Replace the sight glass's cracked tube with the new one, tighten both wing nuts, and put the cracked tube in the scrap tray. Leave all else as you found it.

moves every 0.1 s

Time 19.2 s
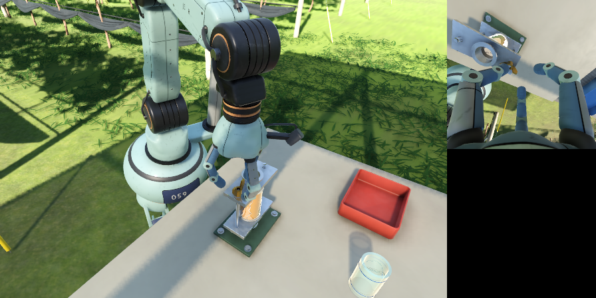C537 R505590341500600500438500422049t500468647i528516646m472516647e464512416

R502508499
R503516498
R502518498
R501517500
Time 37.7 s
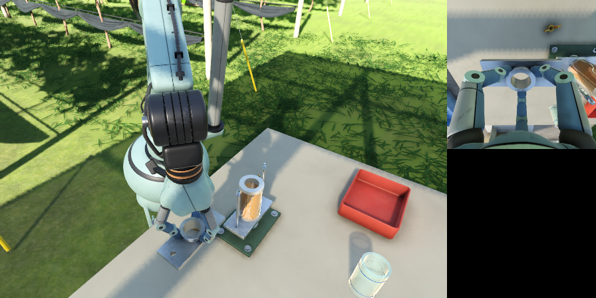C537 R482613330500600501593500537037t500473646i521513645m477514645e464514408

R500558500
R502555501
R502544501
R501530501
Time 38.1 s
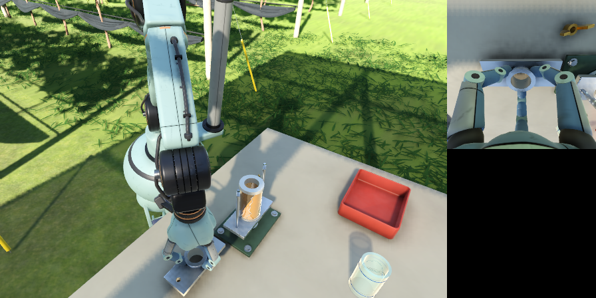C537 R483635330500600500593500537037t500473646i521513645m477514645e467519397

R500519501
R500512501m522483487
hold
hold
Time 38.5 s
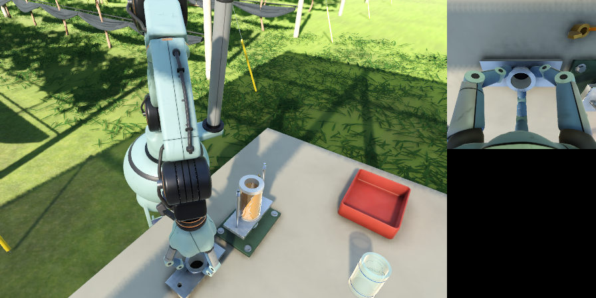C537 R483640330500600500593500537037t500473645i521513645m477514645e468520394

R500500501t500515494i483490492m517487492
R500499500t500505498i494496498m506495498
R500498500t500499500i501500500m499500500
Rt500497500i503502500m497502500
Rt500496500i504502500m496503500
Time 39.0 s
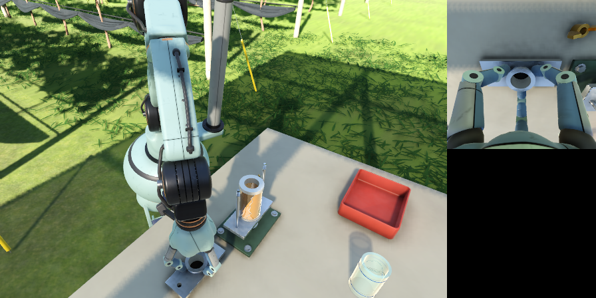C537 R483640330500600500593500537043t500469646i524514646m474516646e468520394

Rt500483500i517510500m485509500
Rt500479500i522512500m480511500
Rt500486500i517509500m485508500
R500500500500499500500t500495500i507504500m494503500
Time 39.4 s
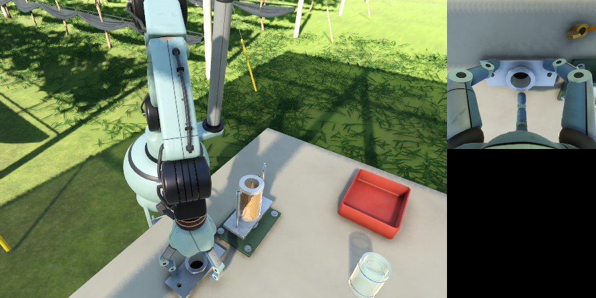C537 R483640330500600500593500537084t500451646i543525646m457525646e468520394

hold
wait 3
R500501500
R500502500
hold
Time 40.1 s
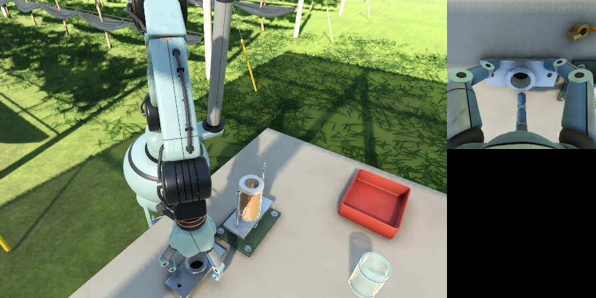C537 R483640330500600500593500538083t500451646i543525646m457525646e468520394

Ri500499501
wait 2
R500489500
R500475501i499499500
R501460502i499500500
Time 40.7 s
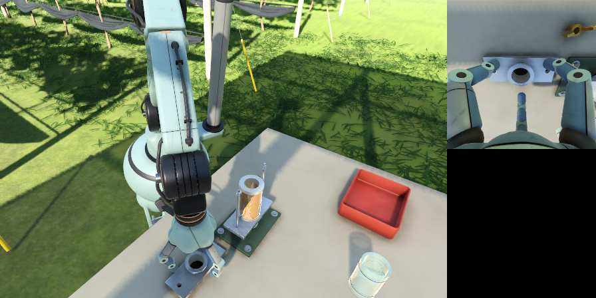C537 R483634330500600500593500538083t500451646i543524647m457525646e467519397

R502451503
R506444506
R512444511
R520448518
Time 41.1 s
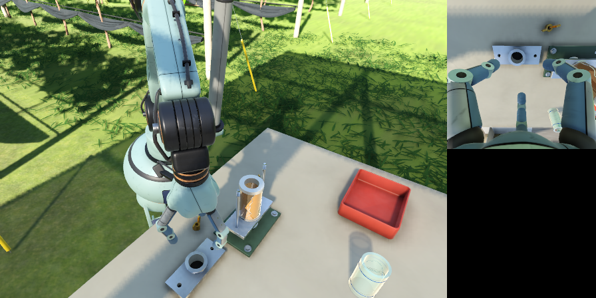C537 R486611333500600500593500537082t500451646i542524647m457525646e464513410

R528457525
R537472533
R543486538
R544496539
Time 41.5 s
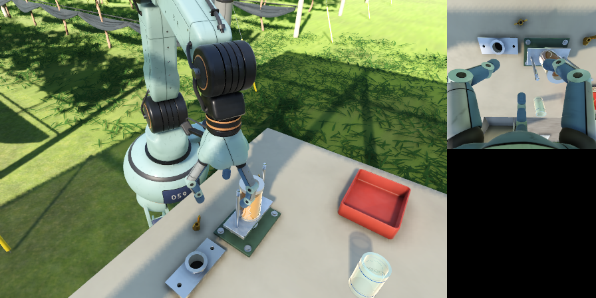C537 R501598346499600499593501538082t500451646i542524647m457525646e461511420

R541502536
R530506526
R518509516
R509507508
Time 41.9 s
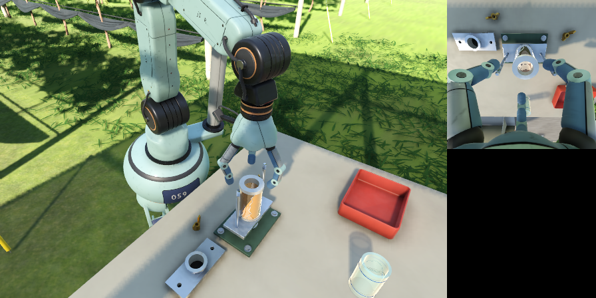C537 R514600358499600500593501538082t500451646i542524647m457525646e460510421

hold
hold
hold
hold
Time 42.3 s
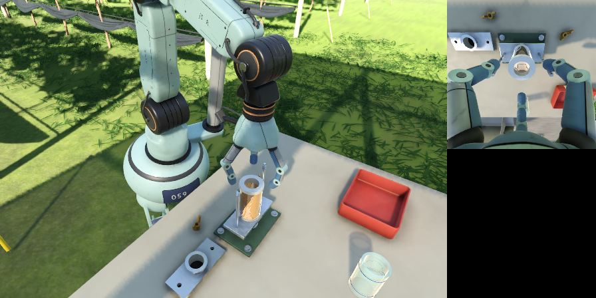C537 R515600359500600500593500538082t500451646i542524647m457525646e460511421

R500508501t500505501i496497500m504497501
R500516501
R501518501t500505500i496497500m504497500
R501516501t500505500i495498500m504498500
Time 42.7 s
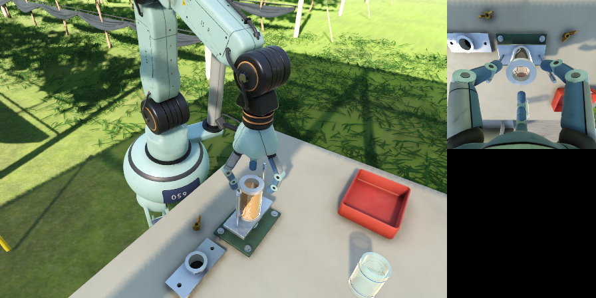C537 R515606359500600500593500538073t500456647i539522647m461523647e461511419

R500510501t500505500i495498500m505498500
Rt500505500i495498500m504498500
R500500501t500505500i495497500m504497500
Rt500505500i495497500m504497500
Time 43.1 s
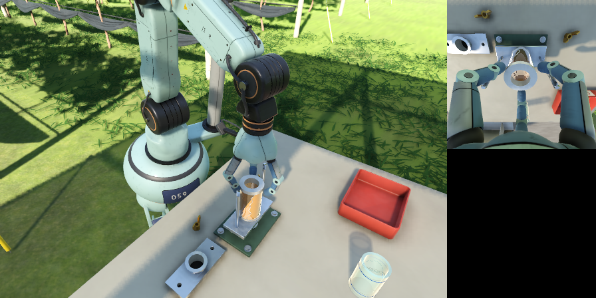C537 R515608360500600500593500538062t500462647i533520647m465520647e462511419

R500500500t500505500i495497500m504497500
Rt500505500i495497500m505498500
Rt500501500i499499500m501500500
Rt500505498i494496498m506497498
Rt500509497i488493496m511493496
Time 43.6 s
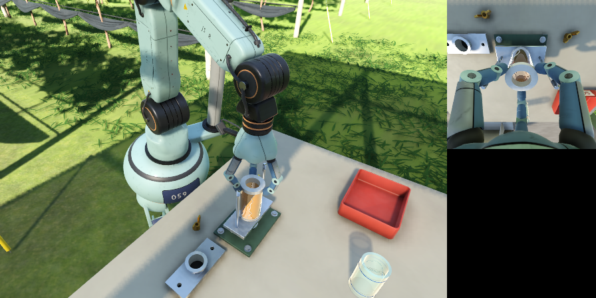C537 R515608359500600500593500538054t500466647i530517647m468518647e462511419

Rt500512496i485491494m515491495
hold
hold
R500492500i486493495
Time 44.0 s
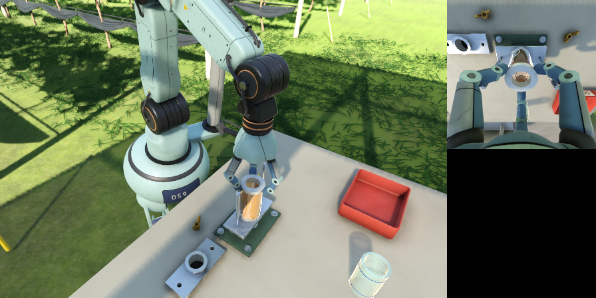C537 R515608360500600500593500538053t500466646i529516646m469518646e462511419

R502484498
R513483489
R527487478
R539492468
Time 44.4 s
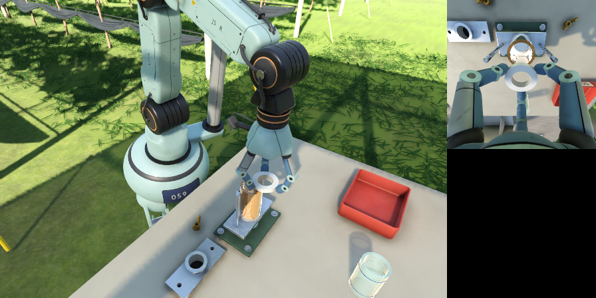C537 R523601353500600500593500538053t500466646i528516646m469518646e465512415

R546499463
R548507461
R543517464
R529536476
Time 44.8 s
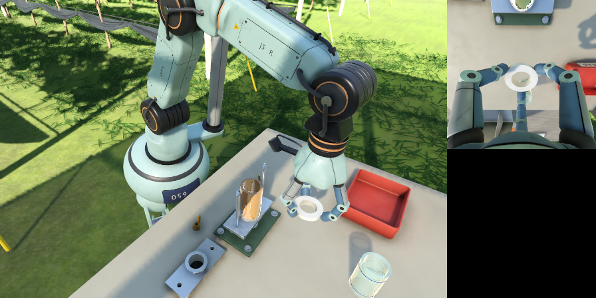C537 R542606337499600501593501538053t500466646i528517646m469518646e482522399

R513554490
R504562497
R501563499
R500552500
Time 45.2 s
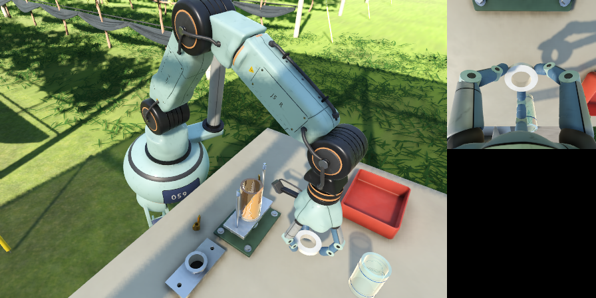C537 R544633335499600501593500538052t500466646i528517646m469518646e490529391

R499539501
R499525501
R500514500
R500506500
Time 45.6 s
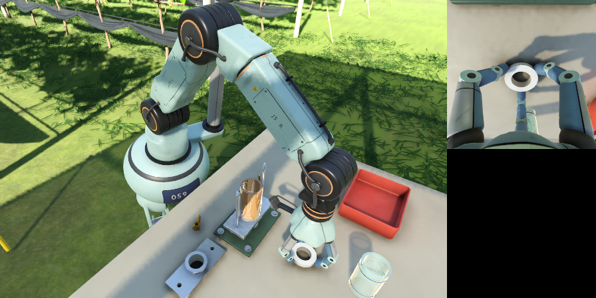C537 R544642336500600500593500538052t500466646i528517646m469518646e493533388

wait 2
Rt500508498i490495497m511493497
Rt500503499i496498499m504498499
Rt500499500i501501500m499501500
Rt500497500i503501500m497502500
Rt500495500i504502500m496502500
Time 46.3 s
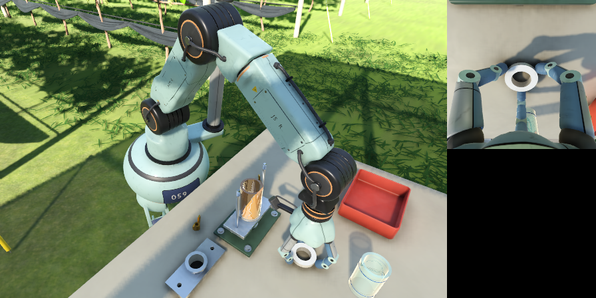C537 R544642336500600500593500538058t500464646i531518646m466519646e493533388

Rt500485500i514508500m488507500
Rt500487500i512507500m491505500
Rt500492500i508505500m494504500
Rt500498500m499501500
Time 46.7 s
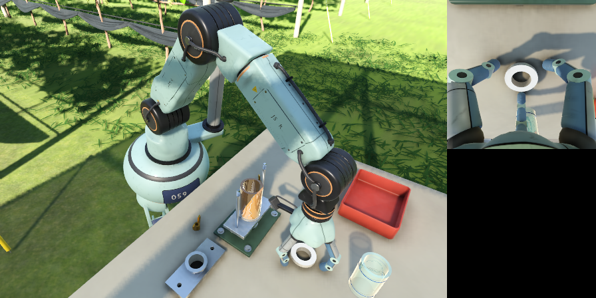C537 R544642336500600500593500538081t500451646i542524647m458524647e493533388

R500497500t500501500i499499500m501500500
R500487500t500505500i494497500m506497500
R499474500t500501500i499500500m501500500
R498459501m500499500
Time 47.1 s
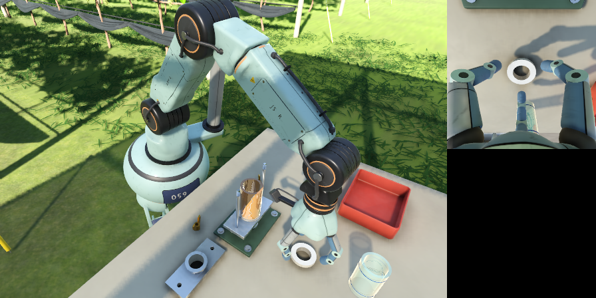C537 R544634336500600500593500538076t500454646i539523647m460523647e491531389

R497447503t500499500i502501500
R494444505
R490445507
R483447513
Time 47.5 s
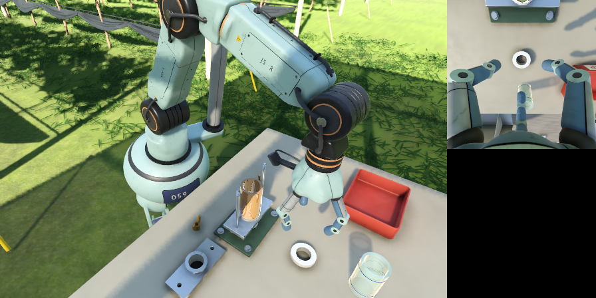C537 R540610338500600500593500538078t500453646i540524647m459523647e484523397

R476454519
R467469526
R460484531
R457496533
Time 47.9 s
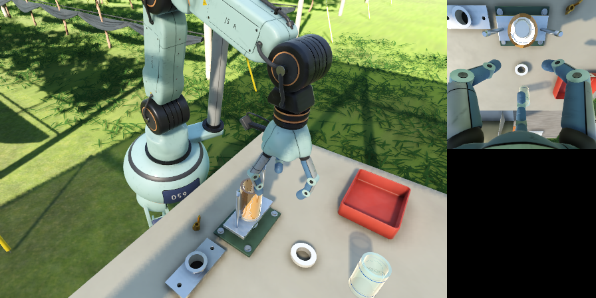C537 R525598350500600500593500538078t500453646i540524647m459523647e470514411

R461505531
R472510522
R485512511
R494509504
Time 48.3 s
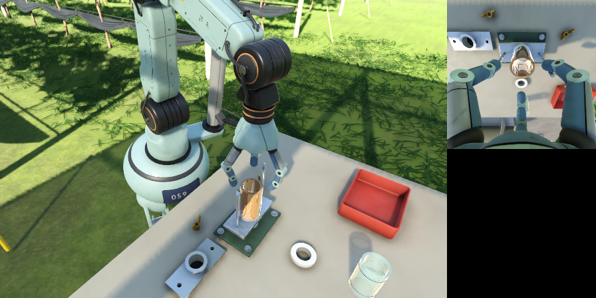C537 R515602359500600500593500538078t500453646i540524647m459523647e460511420

R499503501
hold
hold
hold
R501512501t500505500i496497500m505498500
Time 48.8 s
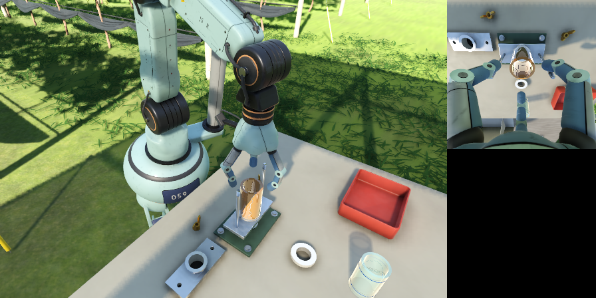C537 R515603359500600500593500538078t500453646i540524647m459523647e460511420

R501524501
R501527501t500505500i496497500
R500523501t500505500i496498500m504498500
R500514501t500505500i496498500m504497500
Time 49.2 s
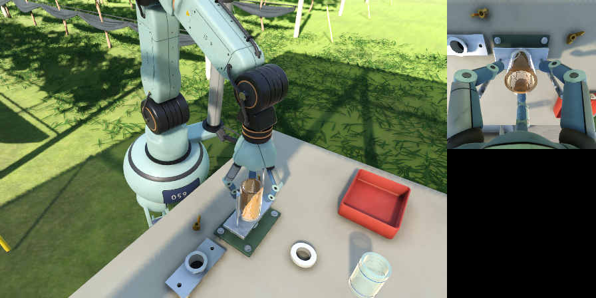C537 R515613359500600500593500538066t500460646i536520647m464521647e463511417

R500504501t500505500i495498500m504497500
Rt500505500i496498500m504497500
Rt500505500i496497500m505498500
Rt500505500i496497500m505498500
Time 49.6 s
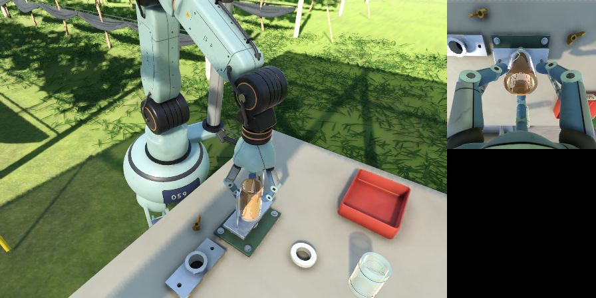C537 R515614360500600500593500538055t500465647i531518647m469518647e463511417

Rt500505500i496497500m505498500
Rt500499500i495498500m500499500
Ri495498500
Rt500504499i496498499m505497499
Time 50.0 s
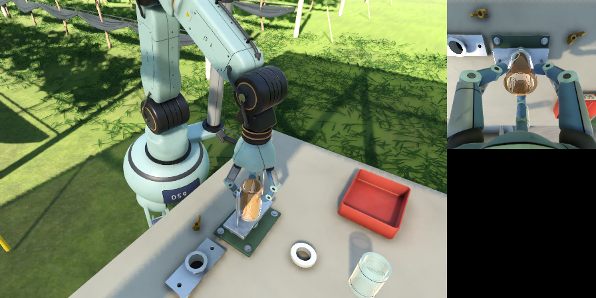C537 R515614360500600500593500538052t500465647i527516647m469517647e463511417

Rt500511497i492495497m512494496
Rt500516495i485491493m518490493
Ri483491493m518489493
R500499500
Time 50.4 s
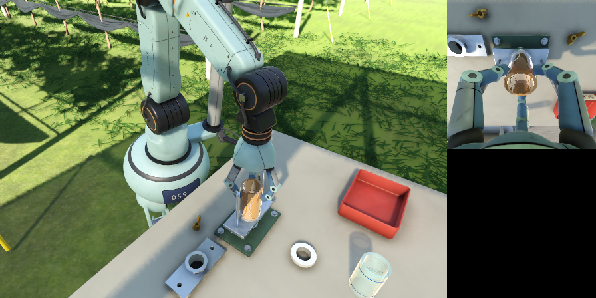C537 R515614360500600500593500538048t500468646i526515646m471517646e463511417

R500492500
R500483500
R500472500
R500462500
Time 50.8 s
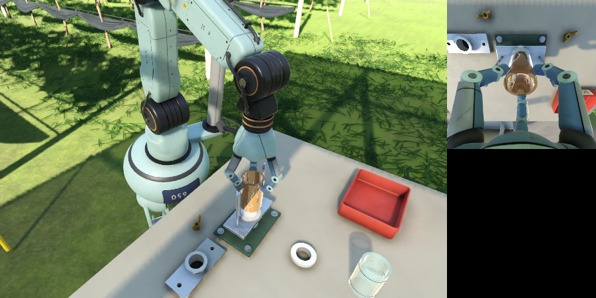C537 R515605360500600500593500538048t500468646i526515646m471517646e461511419

R503451501
R509446502
R523452505
R538463508
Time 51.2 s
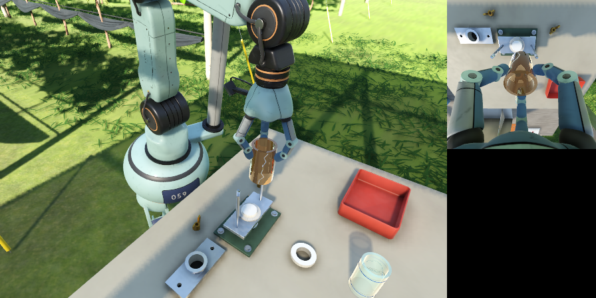C537 R522583361500600500593500538048t500468646i526515646m471517646e459510422

R550480511
R557492512
R559498513
R559500513500501499500
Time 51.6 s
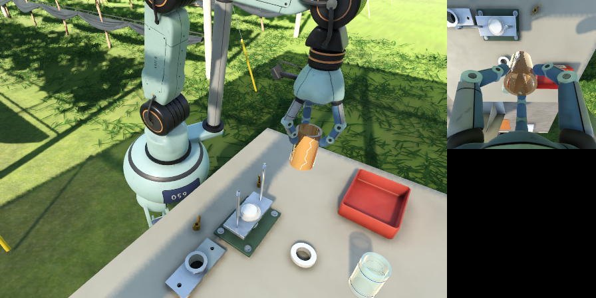C537 R546579366499600500593501538048t500468646i526515646m471517646e471514413

R559501513
R559501513
R558501513
R557502512
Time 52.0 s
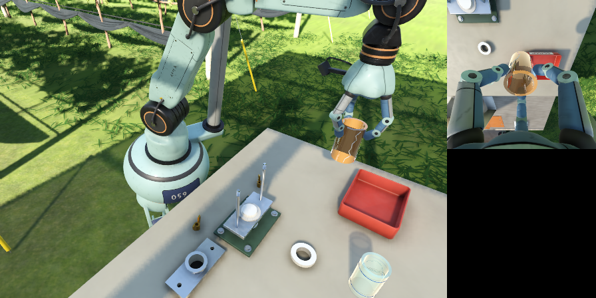C537 R572579372499600500593501537048t500468646i526515646m471517646e491522408

R556508511
R554517509
R547530504
R538542499
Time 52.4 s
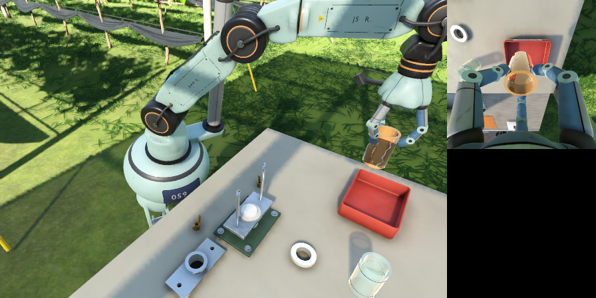C537 R595590375499600500593501537048t500468646i526515646m471517646e512537406

R527549496i484493494m517488493
R519549494
R512541495
R507528496
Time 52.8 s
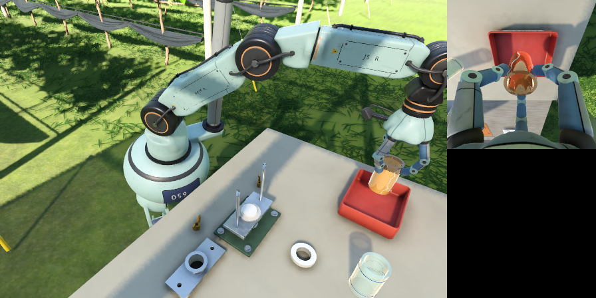C537 R602609373499600500593501537048t500468646i526516646m471517646e521547404

R503513498
R500503499
hold
hold
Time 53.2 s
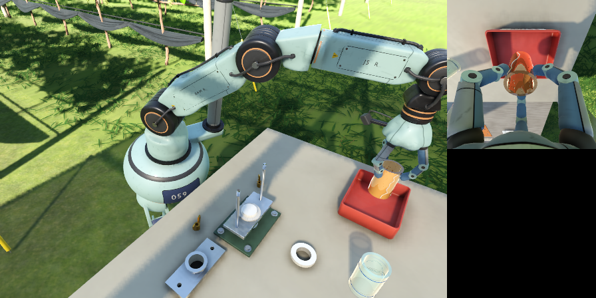C537 R602611373500600500593500537048t500468646i526516646m471517646e521548403

hold
R500513500
R500526500
R500529500
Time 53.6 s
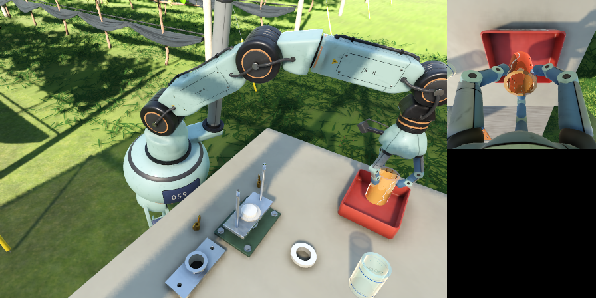C537 R602619373500600500593500537048t500468646i526516646m471517646e521548403

R500525500
R500518500
R500512500
R500505500
